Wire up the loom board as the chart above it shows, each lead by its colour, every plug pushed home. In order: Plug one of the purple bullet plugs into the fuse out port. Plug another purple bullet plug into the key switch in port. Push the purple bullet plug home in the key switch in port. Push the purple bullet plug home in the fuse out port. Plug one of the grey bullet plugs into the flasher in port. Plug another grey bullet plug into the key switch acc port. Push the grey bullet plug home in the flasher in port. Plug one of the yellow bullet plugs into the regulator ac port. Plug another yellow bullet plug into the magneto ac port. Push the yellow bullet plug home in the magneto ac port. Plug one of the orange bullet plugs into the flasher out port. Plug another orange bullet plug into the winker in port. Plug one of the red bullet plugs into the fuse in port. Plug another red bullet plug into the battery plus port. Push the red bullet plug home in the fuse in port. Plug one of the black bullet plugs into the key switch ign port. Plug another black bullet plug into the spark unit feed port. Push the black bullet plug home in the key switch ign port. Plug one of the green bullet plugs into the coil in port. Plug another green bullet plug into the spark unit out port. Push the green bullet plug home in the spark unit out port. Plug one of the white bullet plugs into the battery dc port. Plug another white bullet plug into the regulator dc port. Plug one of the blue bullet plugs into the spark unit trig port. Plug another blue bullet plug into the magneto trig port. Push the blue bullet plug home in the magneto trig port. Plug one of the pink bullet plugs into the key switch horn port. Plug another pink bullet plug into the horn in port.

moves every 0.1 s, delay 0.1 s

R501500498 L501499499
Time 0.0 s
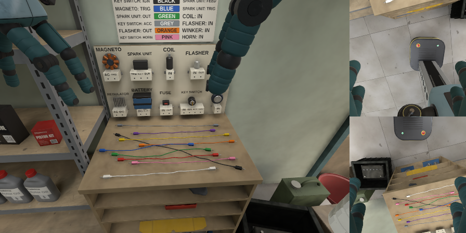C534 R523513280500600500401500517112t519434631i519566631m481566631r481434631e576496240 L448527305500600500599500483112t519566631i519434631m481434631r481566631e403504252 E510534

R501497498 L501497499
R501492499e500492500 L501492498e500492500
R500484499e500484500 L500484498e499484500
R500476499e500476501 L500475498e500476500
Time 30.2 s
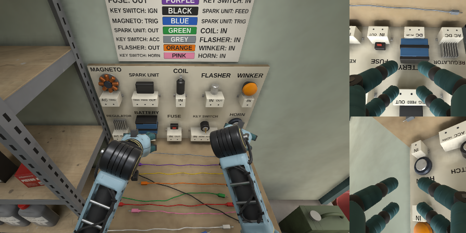C541 R555610348546561564418500558023t519481631i519520631m481520631r481480631e555622256 L471610343500562579400500500023t519520631i519480631m481481631r481519631e441624248 E500541

hold
hold
hold
R499502499 L499502499
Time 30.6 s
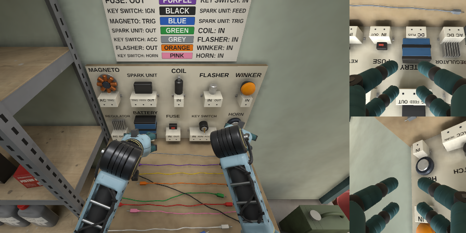C541 R554611348545562564418500558023t519481631i519520631m481520631r481480631e553622256 L470610343500562579400500500023t519520631i519480631m481481631r481519631e439624248 E500541

R501509499e500509500 L501509499e500509500
R501519499e500518500 L501518499e500518500
R500527499e501525499 L500527499e499525499
R500529499e501526499 L500529499e499526498
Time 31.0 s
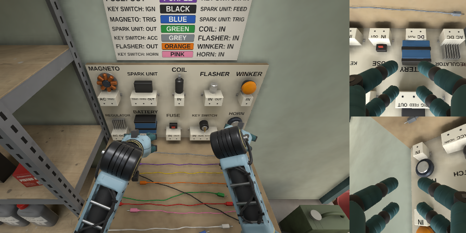C541 R554611348545562564418500558023t519481631i519520631m481520631r481480631e553622255 L470611343500562579400500500023t519520631i519480631m481481631r481519631e439624248 E500541

R500527499e500526499 L499528499e499526498
R500525499e500525500 L500526498e500526500
R500525499e500525501 L500525499e500526501
R500524499e500525502 L500524499e500525502
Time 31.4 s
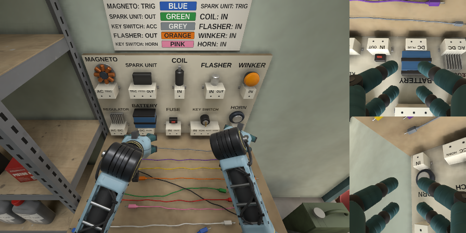C541 R554612348545562564418500557023t519481631i519520631m481520631r481480631e554622255 L470612343500562579400500500023t519520631i519480631m481481631r481519631e439624247 E500541

R500519499e499524504 L500519499e502525505
Re498516504 Le502517504
L500503499
hold
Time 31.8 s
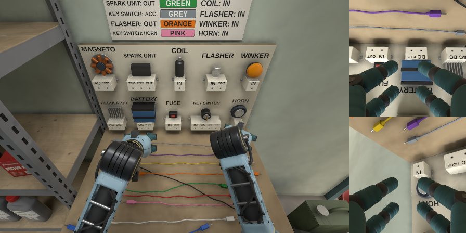C541 R554611348545562564418500558023t519481631i519520631m481520631r481480631e553622255 L470611343500562579400500500023t519520631i519480631m481481631r481519631e439624248 E500541

hold
hold
hold
R498503502500498500500 L497492501500493500500
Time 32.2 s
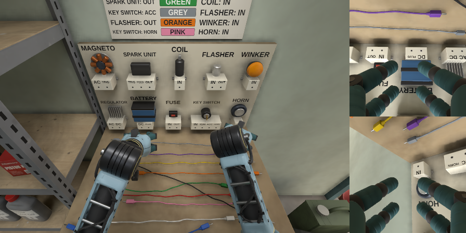C541 R554611348545562564418500558023t519481631i519520631m481520631r481480631e553622256 L470610343500562579400500500023t519520631i519480631m481481631r481519631e440624248 E500541

R496507504500497500500 L494482503500485500500
R494512508500494500500 L491470506500476500500
R493515511500493500500 L488464508500469500500
R491516513500491500500 L487469509500465500500
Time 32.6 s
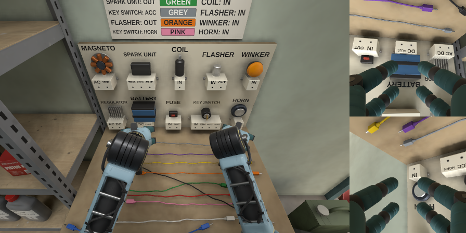C541 R553613350543562566416500554023t519481631i519520631m481520631r481480631e554622255 L468604345485562577402500481023t519520631i519480631m481481631r481519631e444622253 E500541

R490517513500491500500 L486483509500464500500e523480534
R490517513501491501500 L486511508500464501500e513486521
R490517512501491501500 L486537508500465501500e505493511
R490517512500491500500 L487559508500466500500e502498503
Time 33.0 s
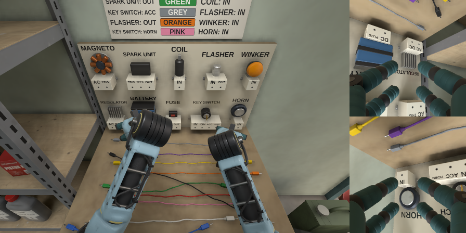C541 R549620355535562570411500545023t519481631i519520631m481520631r481480631e555622254 L462601348454562563419500441023t519520631i519480631m481481631r481519631e453616265 E500541

R490516512500491500500 L487570509500468499500e504497503
R492514511500493500500 L488574513499470497500e507491511
R494510508500494500500 L489572519497472494500e508482523
L492557522495477491500e507476531
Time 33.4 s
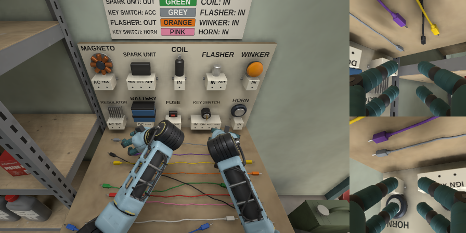C541 R546625360529562573407500536023t519481631i519520631m481520631r481480631e557622254 L457625352434563540448500415023t519520631i519480631m481481631r481519631e455614267 E500541

R498502501 L494538521495484489500e506475530
R499500499 L497519514497492491500
hold
hold
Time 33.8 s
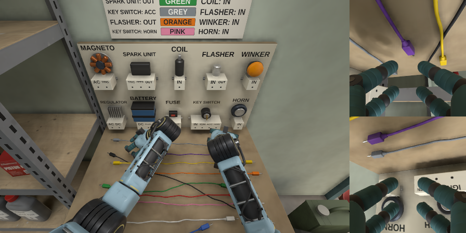C541 R545626360527562574406500534023t519481631i519520631m481520631r481480631e557622254 L455638358434571524465500406023t519520631i519480631m481481631r481519631e457606276 E500541

L500500499
L500500499500500499500
hold
hold
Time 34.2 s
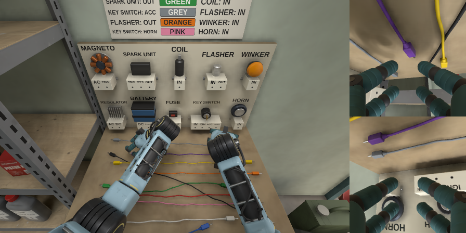C541 R545626360527562574406500534023t519481631i519520631m481520631r481480631e557622254 L455639358435572524465500406023t519520631i519480631m481481631r481519631e457606277 E500541

hold
hold
R499498498 L500498498
hold
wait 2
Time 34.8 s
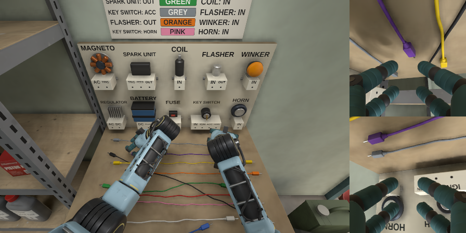C541 R545626360527562574406500534023t519481631i519520631m481520631r481480631e557622254 L455638358435572524465500406023t519520631i519480631m481481631r481519631e457606276 E500541

L498505499502501505500
L496510500503502509500
L495514500504502511500
L496515500504501509500
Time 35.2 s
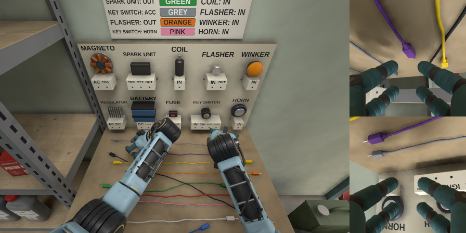C541 R545626360527562574406500534023t519481631i519520631m481520631r481480631e557622254 L455640358432568526464500407023t519520631i519480631m481481631r481519631e457606276 E500541

L498514499
L499510499
L500506499
hold
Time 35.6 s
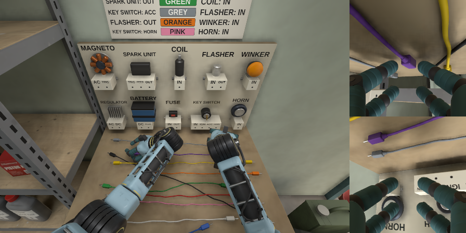C541 R545626360527562574406500534023t519481631i519520631m481520631r481480631e557622254 L454645359427562529464500407023t519520631i519480631m481481631r481519631e457607276 E500541

hold
hold
L500500499t500496501i500505500m500505500r500495500
L501500499
Lt500496500i500506500m500505500r500495500
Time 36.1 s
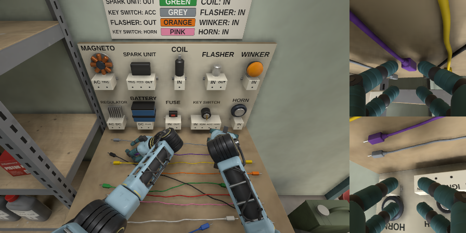C541 R545626360527562574406500534023t519481631i519520631m481520631r481480631e557622254 L454645359427562529464501407022t519519631i519481631m481482631r481518631e457607276 E500541

Lt500494500i500506500m500505500r500495500
L500500499t500494500i500506500m500505500r500495500
Lt500495500i500506500m500505500r500495500
Lt500499500i500502499m500505500r500495500
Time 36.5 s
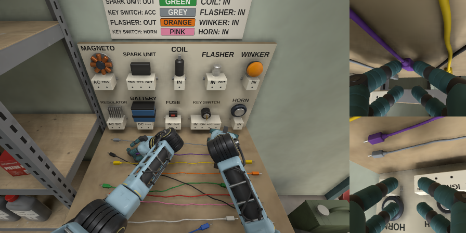C541 R545626360527562574406500534023t519481631i519520631m481520631r481480631e557622254 L454645359427562529464501407012t518513632i519485632m481488631r481512631e457606276 E500541

Lt500500499m500505500r500495500
Lm500505500r500495500
R500499499501501500500 L499500498t500484493i500525489m500520489r500480489
R501500497501506500500 Lt500471483i500542471m500536471r500464471
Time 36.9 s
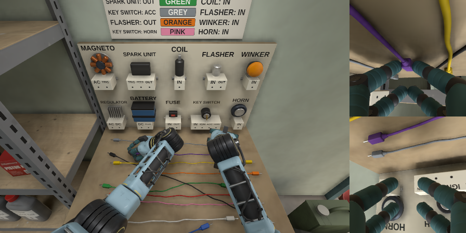C541 R545626360527562574406500534023t519481631i519520631m481520631r481480631e557622254 L454645359427562529464501407011t518513631i519485632m481493631r481507631e457606276 E500541

R503502495500513500500 L499497498499501501500t500464473i500549453m500544452r500456452
R505504492500522500500 L496488499500504500500t500468478i500545462m500540462r500461462
R508504490500529500500 L492478499500509500500t500474485i500540471m500534472r500466472
R508505489500533500500 L485476499500518500500t500480489i500533479m500528480r500473480
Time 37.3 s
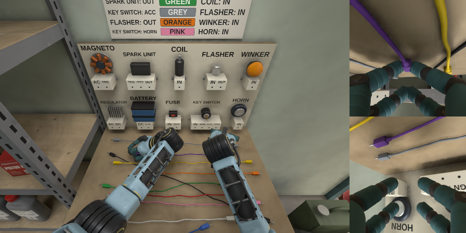C541 R546627359536562570411500546023t519481631i519520631m481520631r481480631e554622255 L454644359427562530462500407005t518509630i519488631m481496630r481504630e457607275 E500541

R508505488500535500500 L480479499500527500500t500481491i500531482m500525483r500475483
R508506489500535500500e484486525 L487484498500534501500t500478488i500536477m500530478r500470478
R509507491500535501500e488483529 L501486499501537501500t500474484i500540471m500534472r500466472
R511512498498534504500 L523488499501537501500t500471481i500543465m500537466r500462466
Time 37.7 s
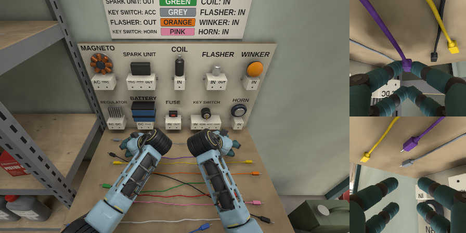C541 R550629355561562550437500578023t519481631i519520631m481520631r481480631e545618260 L449637359439562549438500422005t518510630i519488631m481495630r481505630e445616267 E500541

R510517506497532507500 L539489499501536501500t501468478i500546460m500540461r500460461
R507520513496525509500 L542491499500530500500t501466475i500548454m500542455r500457455
R503519516497517510500 L535493499500523500500
R501513511498509508500 L521496499500513500500t500466475
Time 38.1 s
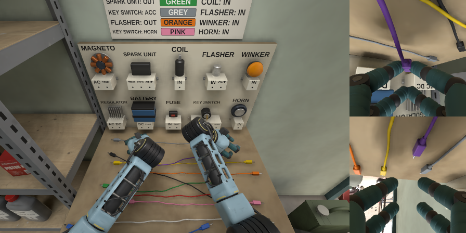C541 R554635356571567521471500596023t519481631i519520631m481520631r481480631e540610273 L460633360464562570411500455005t519509630i519488631m481496630r481505630e437619261 E500541

Li500548453
L503499498t499470480i500545461m500539463r500461463
Lt499475485i500540470m500533472r500466472
Lt500480490i500533479m500527481r500472481
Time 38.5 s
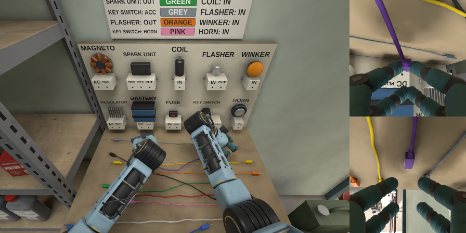C541 R554638358568572514479500598023t519481631i519520631m481520631r481480631e539605277 L466632359472562574406500465005t519509630i519488631m481496630r481505630e436619260 E500541

Lt500483492i500529484m500522485r500477485
R500501499500499499500
R498505500501494495500
R495509500503489491500
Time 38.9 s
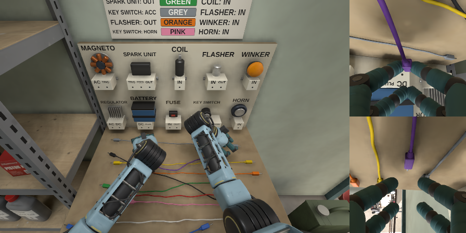C541 R554638359568572515479500598023t519481631i519520631m481520631r481480631e539605277 L466632359472562574406500465006t518510630i519488631m481495630r481505630e436619260 E500541

R494514499503487489500
R495516499503488491500
R497515499502492494500
R499511499
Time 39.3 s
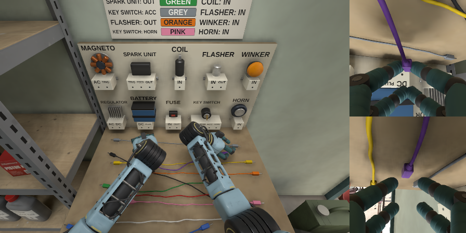C541 R552642359573563526466500594023t519481631i519520631m481520631r481480631e540609273 L466632359472562574406500465006t518510630i519488631m481495630r481505630e437619260 E500541

R500506499
hold
hold
R499500499t500505500i500496500m500495500r500505500
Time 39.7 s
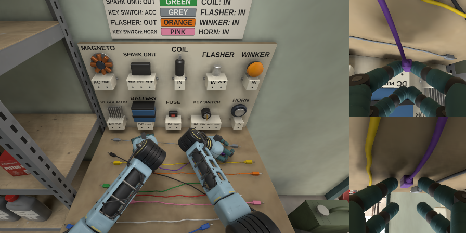C541 R552645359573561529463500593023t518481631i519520631m481520631r481480631e541610272 L466632359472562574406500465006t518510630i519488631m481495630r481505630e437619260 E500541

R498500498
Rt500505500m500495500r500505500
Rt500505500i500496500m500495500r500505500
Rt500505500i500496500m500495500r500505500
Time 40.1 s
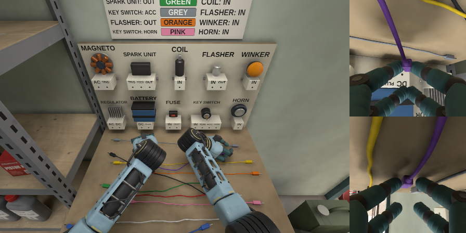C541 R551645359573561529463500593015t518485631i519517631m481515631r481485631e540610272 L466632359472562574406500465006t518510630i519488631m481495630r481505630e437619260 E500541

Rt500505500i500496500m500495500r500505500
Rt500506500i500495500m500495500r500505500
Rt500501500i500499500m500495500r500505500 L501499499500501500500
Rm500495500r500505500 L503498499500504500500
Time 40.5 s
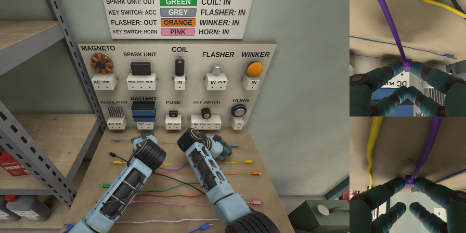C541 R551645359573561530463500593009t518490632i519516632m481509631r481491631e540610272 L466632359472562574406500465006t518510630i519488631m481495630r481505630e437619260 E500541

Rt500509496i500488495m500490495r500510495 L507496498500507500500
R501500499t501524487i500467481m500471480r500529480 L511494497500511500500
R500498499t501534475i500453462m500458460r500542460 L514493496500514500500
R498487499500497500500t500535472i500451455m500457454r500543454 L516492496500515500500
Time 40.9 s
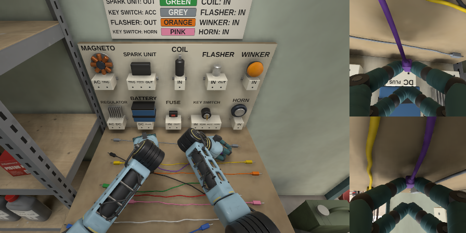C541 R551645359573561529463500593006t519493631i519515631m481505630r481495630e540610272 L469631359479562576403500474006t518510630i519488631m481495630r481505630e435620260 E500541

R494475499500492500500t500532476i500452459m500459459r500541459 L517492496500516500500
R484471499501482499500t500527482i500457467m500464468r500537468 L517491496501516500500
R476475499502472499500t500522488i500462476m500469477r500531477 L517491495501517500500
R469481500502465498500t500521488i500464477m500471478r500530478 L516491495500516500500
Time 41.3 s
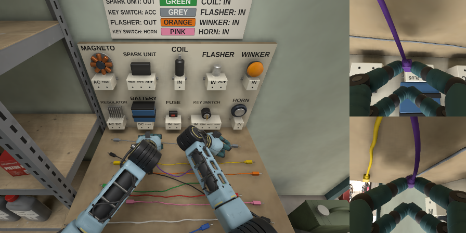C541 R548638359569561539451500587005t519494630i519515631m481505630r481495630e541612269 L475628358494562579400500493006t518510630i519488631m481495630r481505630e432619259 E500541

R467485500502462498500t500525485i500460472m500466473r500534473 L516491495500516500500
R467487500502462498500t500528481i500456466m500463467r500537467 L517492496500516500500
R467488500502462499500t500531477i500453460m500460461r500540461 L517492496500517499500
R467488501502462499500t500533474i500451454m500458455r500542455 L517492496500517499500
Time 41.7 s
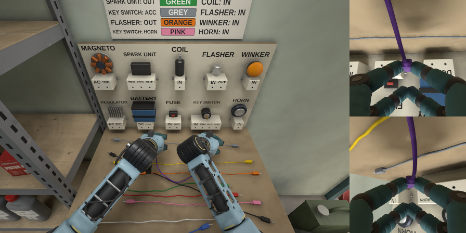C541 R536632360545559567418499557005t519493630i519514631m481505630r481496630e546619260 L481625357510562578401499513006t518510630i519488631m481495630r481505630e428619260 E500541

R468490503503462499500m500458456 L516492496500516500500
R468497510503463499500t500533475 L513493496500513500500
R472506519502466499500r500542456 L510494497500510500500
R481515525501476500500 L506497498500506500500
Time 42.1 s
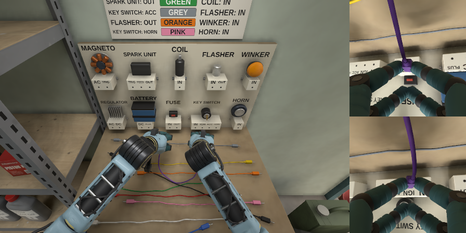C541 R523630363512556582401500515004t519494630i519514631m481504629r481496630e555622256 L486623356524562575405500530006t518510630i519488631m481495630r481505630e425617262 E500541

R491519526
R498514518 L501499499
R500507508 Lt501483492i499529483
hold
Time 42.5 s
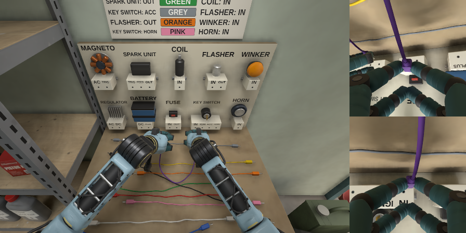C541 R519636371500556583400500500004t519494630i519514631m481504629r481496630e558620260 L488623355526562574406500534006t518510630i519488631m481495630r481505630e424617262 E500541

Rt500529480i501454462m500461464r500539464
Rt500524486i501459471m500466473r500534473
R501500500t500519490i501466479m500473481r500527481
Rt500515493i501471484m500477486r500523486
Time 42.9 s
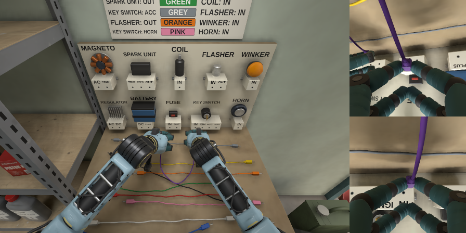C541 R520636371499556583400500499005t519493630i519514631m481505630r481495630e558619261 L488622355526562574406500534006t519510630i519488631m481495630r481505630e424617263 E500541

R504499502505497499500t500516492i501471484
R510498507512492498500
R512497511514490498500
R508497512510493499500t500519490i501468482m500474483r500526483
